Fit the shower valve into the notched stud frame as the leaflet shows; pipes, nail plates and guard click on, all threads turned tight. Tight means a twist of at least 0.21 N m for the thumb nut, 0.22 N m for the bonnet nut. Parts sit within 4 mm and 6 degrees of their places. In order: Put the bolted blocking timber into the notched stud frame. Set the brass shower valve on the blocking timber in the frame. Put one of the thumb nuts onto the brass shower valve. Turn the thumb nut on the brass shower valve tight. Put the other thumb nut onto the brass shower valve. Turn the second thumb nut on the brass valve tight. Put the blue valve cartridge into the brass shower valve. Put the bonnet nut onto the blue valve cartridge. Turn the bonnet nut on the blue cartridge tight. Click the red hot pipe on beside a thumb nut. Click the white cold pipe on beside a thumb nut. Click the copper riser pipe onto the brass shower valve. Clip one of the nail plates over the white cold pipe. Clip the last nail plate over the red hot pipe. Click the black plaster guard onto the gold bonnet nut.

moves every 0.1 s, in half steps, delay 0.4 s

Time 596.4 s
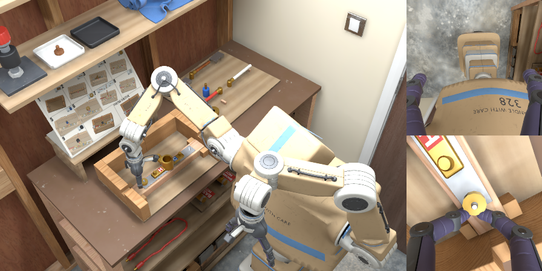C548 R427847504500600499505499400000t500493641i500503640e461745536 L523765390500600500429500570126t500575646i500426647e584710396

R508498498502536499500t500493503i500508505
Rt500511496i500486492
Rt500524488i500467478
Rt500528483i500463471
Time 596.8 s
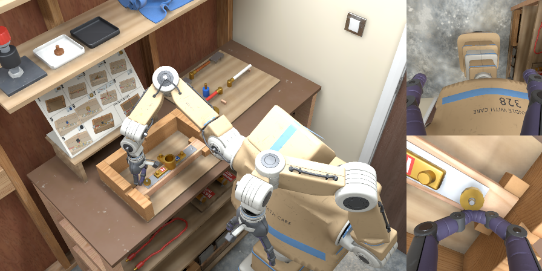C548 R427846504500600499462499407000t500492643i500501642e461747537 L524765390500600500429500570126t500575646i500426647e584710396

Rt500527483
Ri500468475
R504496500500500500500t500499502i500505505
Ri500509505
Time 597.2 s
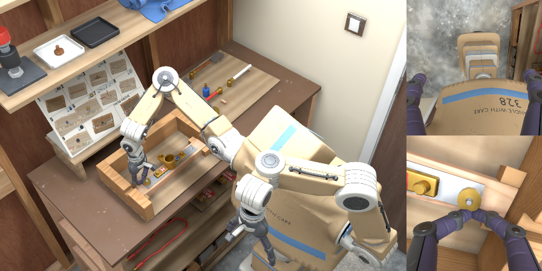C548 R427846505499600501452500412000t500493643i500499641e461748537 L524765391500600500429500570126t500575646i500426647e584710396

Rt500500502
R504498498t500502501
Rt500503501
Rt500503499i500495498
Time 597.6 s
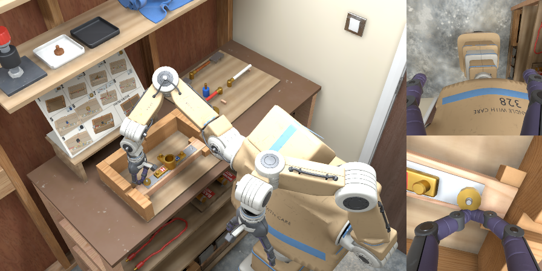C548 R427846505499600501452500412000t500492644i500500643e461748537 L524765390500600500429500570126t500575646i500426647e584710396

R504484498t500515492i500476488
R504462498t500526483i500462473
R505450498t500529480i500459468
R504450500t500523485i500467477
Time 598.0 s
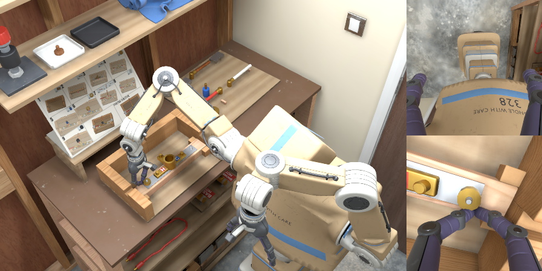C548 R427846505499600501452500412000t500493646i500508646e461748537 L524765390500600500429500570126t500575646i500426647e584710396

R503468501t500516490i500475484
R503484501t500510494i500484491
Rt500503497i500494496
Rt500498499i500501500
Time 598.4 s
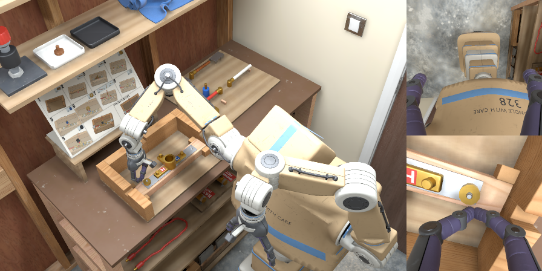C548 R427839504499600501452500412000t500495645i500504645e464743537 L524765390500600500429500570126t500575646i500426647e584710396

Ri500502500
Rt500499500
Rt500502499i500498499
Rt500514493i500480489
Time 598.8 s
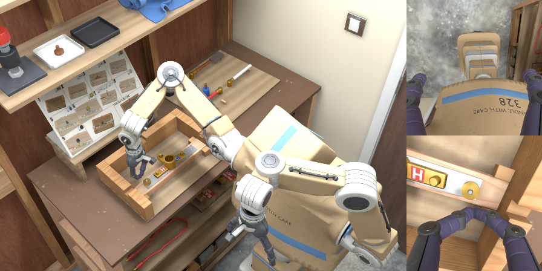C548 R427836505499600501452500412000t500493645i500505645e465742537 L524765390500600500429500570126t500575646i500426647e584711396

Rt500525484i500466475
Ri500467475
Rt500517490i500476483
Rt500510494i500484490
Rt500503498i500493497
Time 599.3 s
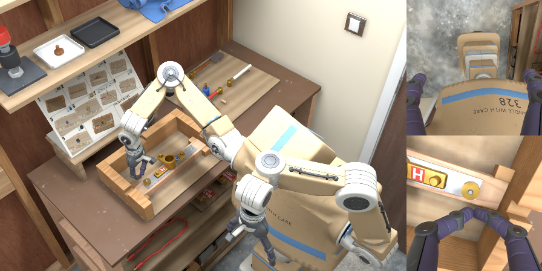C548 R427836504499600501452500412000t500493643i500504644e465742537 L524765390500600500429500570126t500575646i500426647e584711396

Rt500496501i500503502
R513502499t500494501i500506502
R531510495t500487502i500515503
R535514495t500480502i500523503
R523506496t500480501i500523501
Rt500488500i500515500
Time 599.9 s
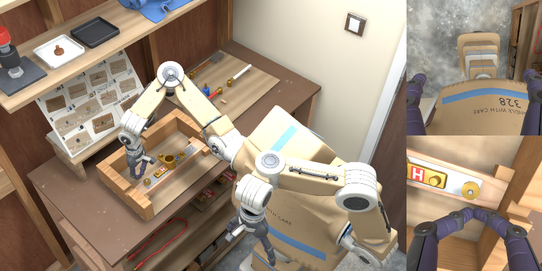C548 R428837504500600501452500412000t500490644i500506645e465742537 L524765390500600500429500570126t500575646i500426647e584710396

Rt500496500
Ri500501500
Rt500501501
Rt500501501
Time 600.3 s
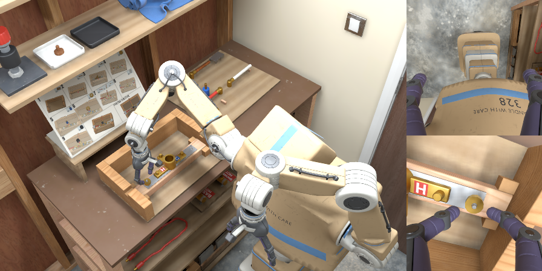C548 R432839504499600501452500412044t500468645i500529647e466743538 L524765390500600500429500570126t500575646i500426647e584711396

Rt500501500i500499500
Rt500501500i500499500
Rt500501500i500499500
Rt500501500i500499500
Rt500501500i500499500
Rt500501500i500499500
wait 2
R503510501500502500500
R503524501498504501500
R503528501497504499500
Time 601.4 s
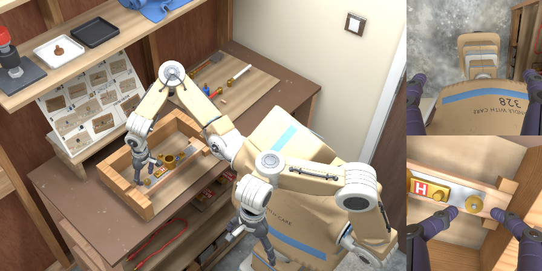C548 R432839504499600501452500412042t500471646i500529647e466743538 L524765390500600500429500570126t500575646i500426647e584711396

R503522501
R503516501
R503510501
R503504501
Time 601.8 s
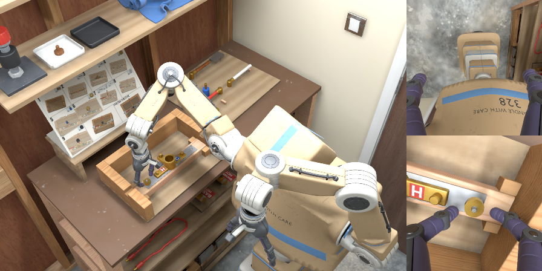C548 R432843504500600500450500413042t500471646i500529647e464746539 L524765390500600500429500570126t500575646i500426647e584711396

hold
hold
R504496498501498502500t500505500i500494500
R505494498503496501500
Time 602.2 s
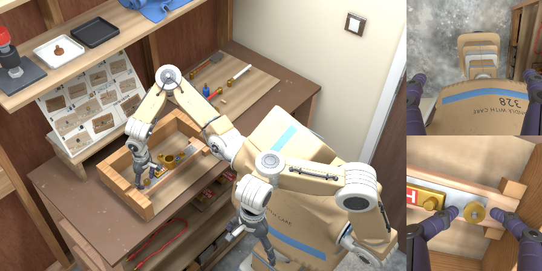C548 R432846504500600500450500413042t500471646i500529647e463748539 L524765390500600500429500570126t500575646i500426647e584710396

Rt500505500i500494500
R504496500500498500500t500505500i500494500
Rt500505500i500494500
R502496499t500505500i500494500
Rt500502500i500499499
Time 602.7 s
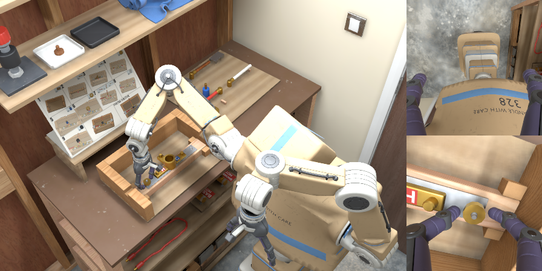C548 R432846504500600501452501412033t500475646i500524647e463748539 L524765390500600500429500570126t500575646i500426647e584711396

R503496501500502500500t500506498i500489496
R503498501500516500500t500513495i500480492
R503496501501532502500t500518492i500473488
R502496499501540502500t500517493
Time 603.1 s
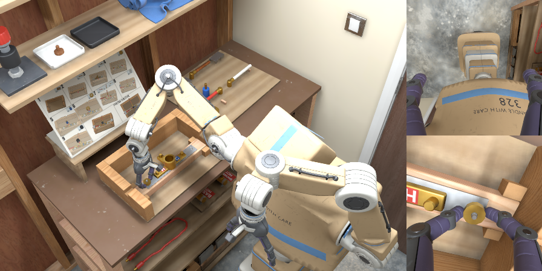C548 R432846504500600501452500412025t500479646i500521647e463747539 L524765390500600500429500570126t500575646i500426647e584711396

R503496501500540500500
R503496501498524501500i500474489
hold
hold
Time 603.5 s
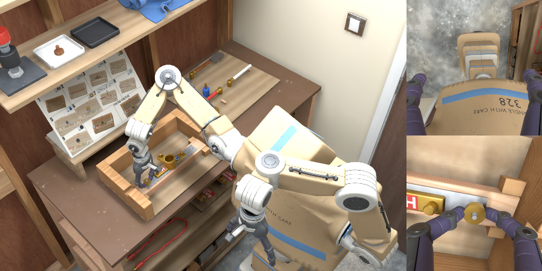C548 R432846504500600501436500423022t500481645i500519646e463748539 L524765390500600500429500570126t500575646i500426647e584711396

R503496501500546500500
R502496499500590500500
R502496499500606500500
R503496501500600500500e496508502
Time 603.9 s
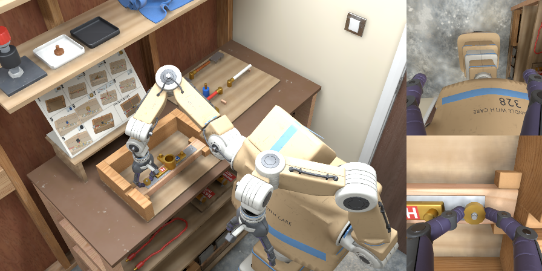C548 R432846504500600500429500430022t500481645i500519646e463749540 L524765390500600500429500570126t500575646i500426647e584711396

R503496501500564500500
hold
R504496500501504502500
hold
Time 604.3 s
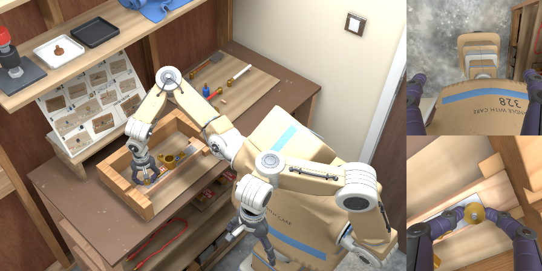C548 R432846504500600500400500492022t500481646i500519646e462751541 L524765390500600500429500570126t500575646i500426647e584710396

R503496501500500500500
hold
hold
Rt500513495i500480492
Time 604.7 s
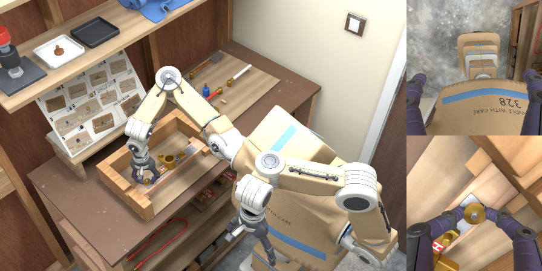C548 R432846504499600500400499503022t500481645i500519646e462751541 L524765390500600500429500570126t500575646i500426647e584710396

Rt500504499i500493498
Rt500499500i500501500
Rt500497500i500503500
Rt500495500i500505500
Rt500494500i500506500
Rt500496500
hold
R504498498500492500500i500501500
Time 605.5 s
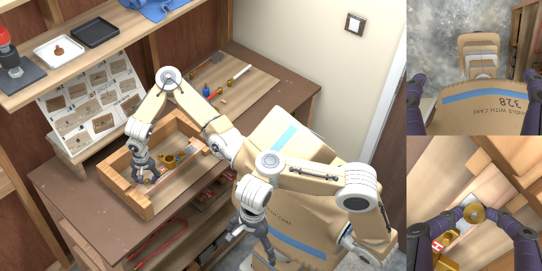C548 R432846504500600500400500503027t500478646i500522647e462751541 L524765390500600500429500570126t500575646i500426647e584710396

R504498498500456500500
R504496500500416500500
R503496501500398500500
R503496501500392500500
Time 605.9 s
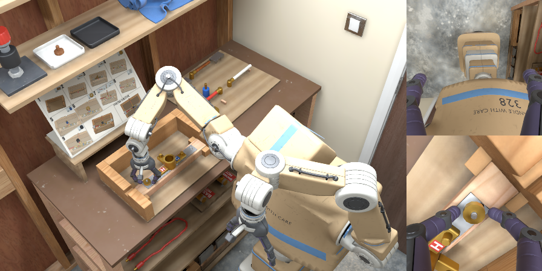C548 R432846504500600500400500502037t500473646i500527647e462751541 L524765390500600500429500570126t500575646i500426647e584710396

R502496499500392500500
R504496498500392500500e499486489
R503498501500394500500
R503498501500390500500
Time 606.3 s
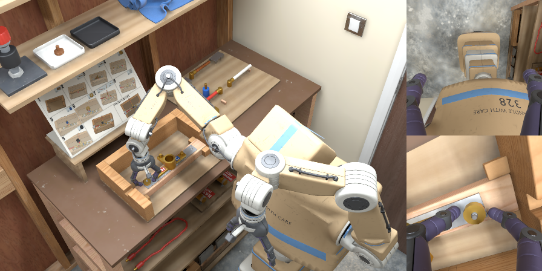C548 R432846504500600500416500445037t500473646i500527647e462749540 L524765390500600500429500570126t500575646i500426647e584710396

R503496501500392500500
R504496500500390500500
R504496498500392500500
R503496501500392500500
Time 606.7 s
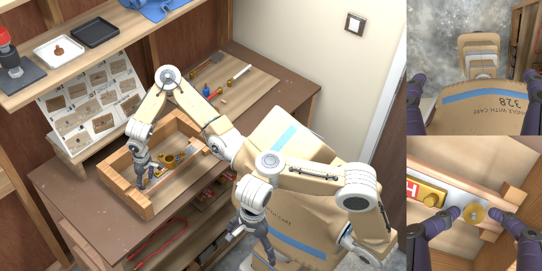C548 R432846504500600500480500402037t500473646i500527647e463746538 L524765390500600500429500570126t500575646i500426647e584710396

R503496501500392500500e500482485
R504498500500392500500
R504498500500392500500
R502496499500390500500
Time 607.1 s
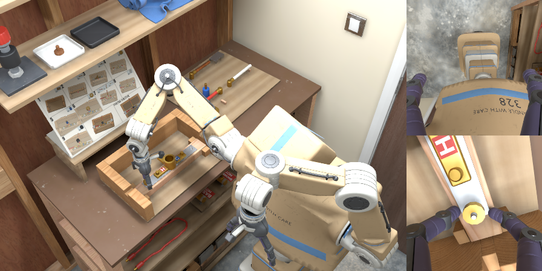C548 R432846504500600500557501418037t500473646i500527647e463744536 L524765390500600500429500570126t500575646i500426647e584710396

R502496499500390500500
R503496501500392500500
R502496504501392502500i500496499
R498496510501390502500i500492498
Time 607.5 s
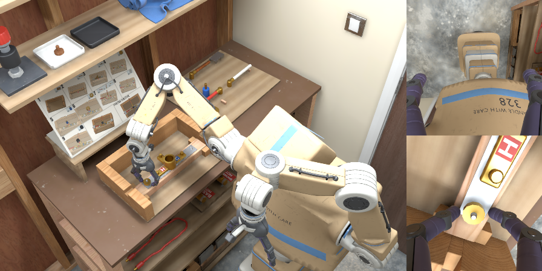C548 R432846504500600500599500483038t500473646i500527647e463741534 L524765390500600500429500570126t500575646i500426647e584711396

R498496510501390502500i500492498
R497496508501388502500
R497496503501390502500i500495499e498484481
R502496499500392500500i500499500
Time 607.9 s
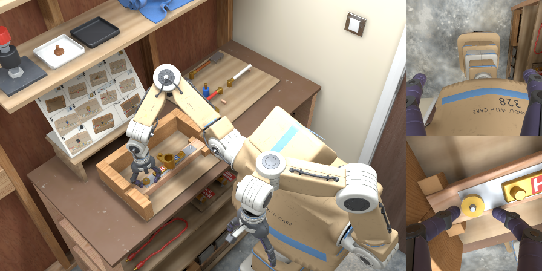C548 R433846503500600500582500557041t500473646i500531647e463739532 L524765390500600500428500570126t500575646i500426647e584711396

R505496498500392500500i500502501
R504496500500396500500
R501496502500420500500i500502500
R496496500498452501500i500502500
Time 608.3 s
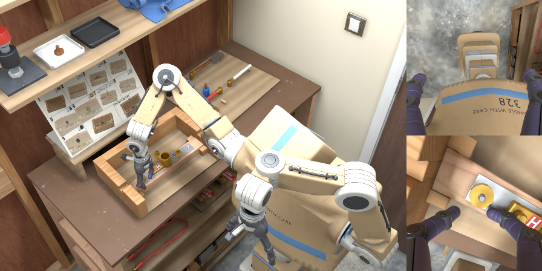C548 R432846504500600500515500599034t500473646i500524646e463736529 L524765391500600500429500570126t500575646i500426647e584710396

R495496498498478501500
R493494494499492503500i500503501
Ri500503501
Ri500503501
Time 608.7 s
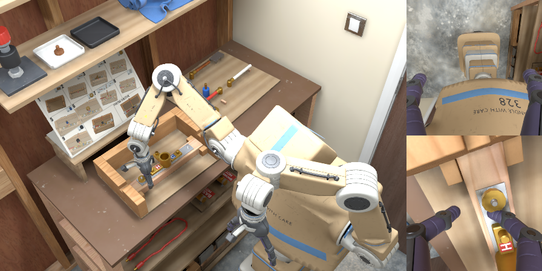C548 R433846504501600501453500588035t500473646i500525646e463734527 L524765391500600500429500570126t500575646i500426647e583711396

Ri500503501
R491484495t500498500i500505500
R495460498i500506500
R482448504
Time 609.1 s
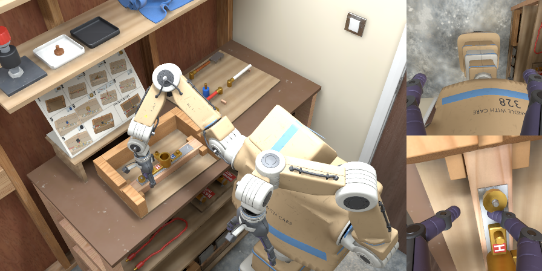C548 R434846505501600501448500585036t500473646i500526646e463734527 L524765391500600500429500570126t500575646i500426647e583711396

R458464510499500503500
R454496515i500499500
R474526510i500497500
R494534505
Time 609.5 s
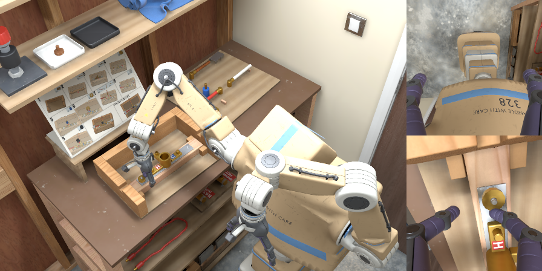C548 R433842505500600500448500585043t500472646i500531647e466731527 L524765391500600500429500570126t500575646i500426647e583711396

R503524501
R504510498
hold
hold
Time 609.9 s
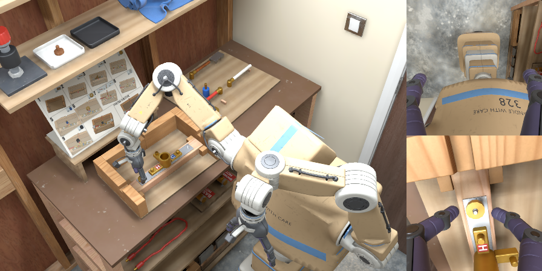C548 R425843506500600500448500585042t500471646i500530647e462735526 L524765390500600500429500570126t500575646i500426647e584710396

hold
R506498504500492500500
R509498505500482500500
R509498505500476500500
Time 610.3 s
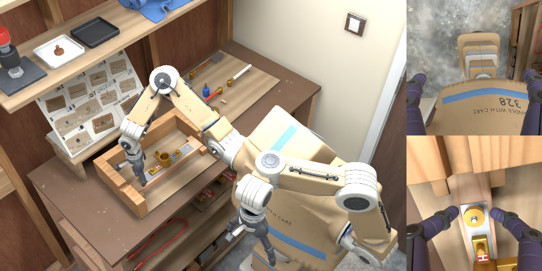C548 R425846506500600500448500585041t500471646i500529647e461736526 L524765390500600500429500570126t500575646i500426647e584710396

R509498505500478500500
R508496503500486500500
R504496500
hold
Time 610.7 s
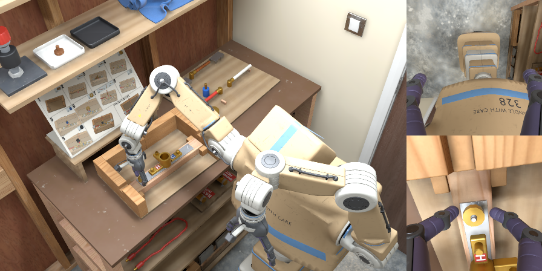C548 R426846507500600500441500581041t500471646i500529647e462735526 L524765390500600500429500570126t500575646i500426647e584710396

hold
Rt500505500i500495500
hold
Ri500495500
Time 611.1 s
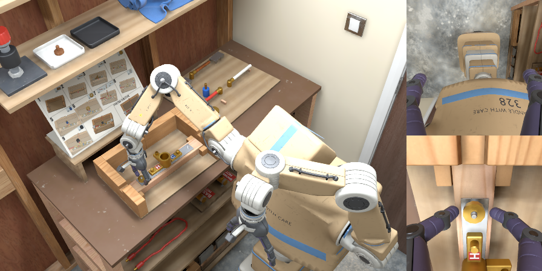C548 R426846507500600500434500575041t500471646i500529647e462735526 L524765390500600500429500570126t500575646i500426647e584710396

Rt500504500i500495500
Rt500504500i500495500
Rt500504500i500495500
Rt500502500i500495500
Rt500502499i500496498
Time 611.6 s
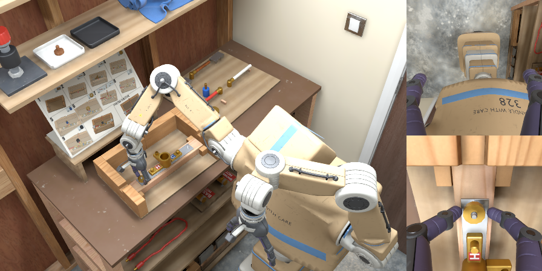C548 R426846507500600500434500575031t500476646i500524647e462735526 L524765390500600500429500570126t500575646i500426647e584710396

Rt500508498i500488496
Rt500513495i500481492
R503496501500508500500t500514495i500479492
R503496501500546500500t500515495
R503496501500586500500t500514495
R503496501500606500500
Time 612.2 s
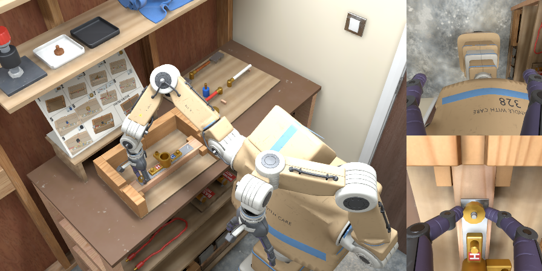C548 R426846507500600500434500575023t500479646i500519646e462735526 L524765390500600500429500570126t500575646i500426647e584710396

R503496501500610500500e500512513
R503496501501612502500
R502496499501610502500
R502496499500612500500
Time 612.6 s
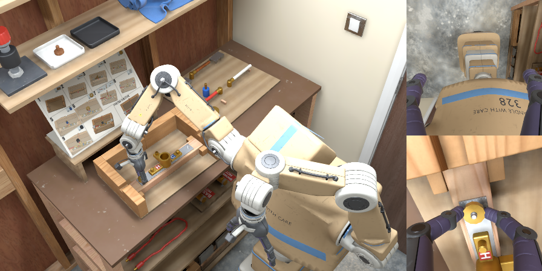C548 R426846508500600500470500595022t500480646i500519646e462737529 L524765390500600500429500570126t500575646i500426647e584710396

R503496501500612500500
R503496501500612500500
R502496499500612500500
R502496499500612500500
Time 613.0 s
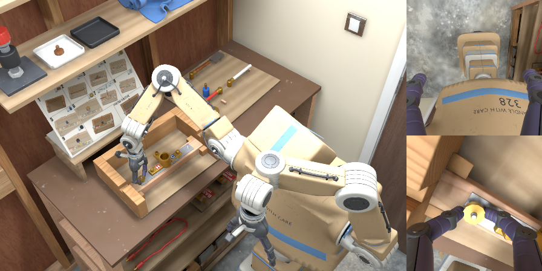C548 R426846508499600500549500587022t500480646i500519646e462740532 L524765390500600500429500570126t500575646i500426647e584710396

R503496501500608500500
R503496501500608500500
R503496501500606500500
R503496501500566500500
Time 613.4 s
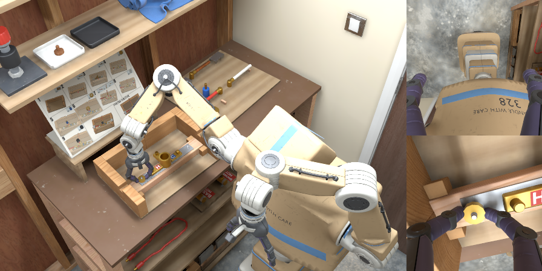C548 R426846508499600500597501523022t500480646i500519647e462744536 L524765390500600500429500570126t500575646i500426647e584710396

R503496501500526500500
hold
hold
Rt500510496i500484494
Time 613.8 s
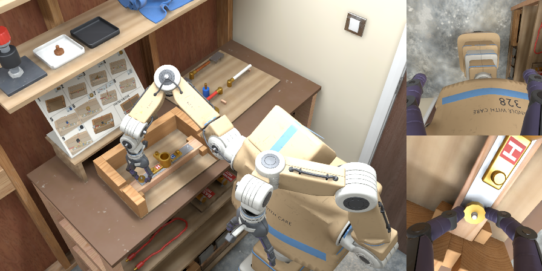C548 R426846508499600500587500451022t500481646i500519647e462747538 L524765390500600500429500570126t500575646i500426647e584710396

Rt500503499i500494498
Rt500499500i500501500
Rt500497500i500503500
Rt500495500i500504500
Rt500493500i500506500
R504498498t500495500i500504500
Rt500498500
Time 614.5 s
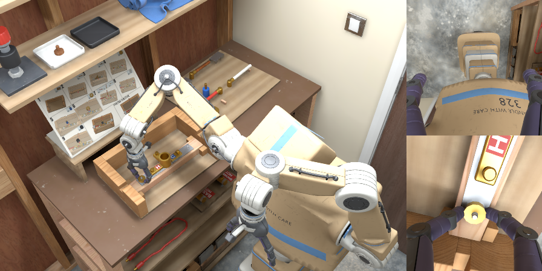C548 R426846508499600500585500447025t500479646i500521647e462747538 L524765390500600500429500570126t500575646i500426647e584710396

hold
hold
hold
hold
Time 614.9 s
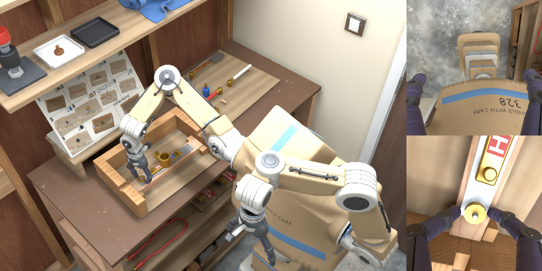C548 R426846508499600500585500447037t500473646i500527647e462747538 L524765390500600500429500570126t500575646i500426647e584710396

R503494501
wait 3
Rt500505500i500494500
hold
Ri500494500
Rt500505500i500494499
Ri500499499
